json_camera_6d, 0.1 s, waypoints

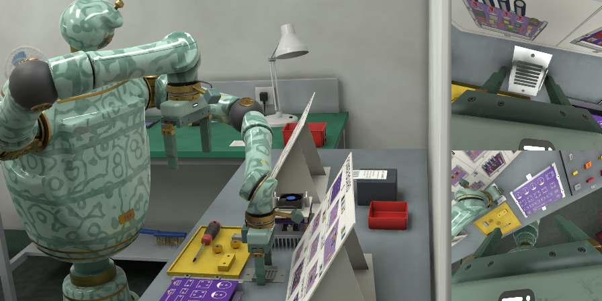R -73 9 1420, 8 95 29, -53 28 -80, 110. L 91 284 1618, 8 95 30, -22 31 -93, 79. Base. Camera 754, -8 -95 -29
{"right": {"position": [-0.073, 0.009, 1.420], "rotation": [0.842, 0.088, -0.532, -0.533, 0.284, -0.797], "gripper": 0.110}, "left": {"position": [0.091, 0.284, 1.618], "rotation": [0.973, -0.011, -0.232, -0.217, 0.307, -0.926], "gripper": 0.079}, "base": [0.000, 0.000, 0.000]}

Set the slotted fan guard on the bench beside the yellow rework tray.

{"right": {"position": [-0.073, 0.009, 1.420], "rotation": [0.842, 0.088, -0.532, -0.533, 0.285, -0.797], "gripper": 0.110}, "left": {"position": [0.090, 0.284, 1.618], "rotation": [0.973, -0.009, -0.231, -0.217, 0.309, -0.926], "gripper": 0.080}, "base": [0.000, 0.000, 0.000]}
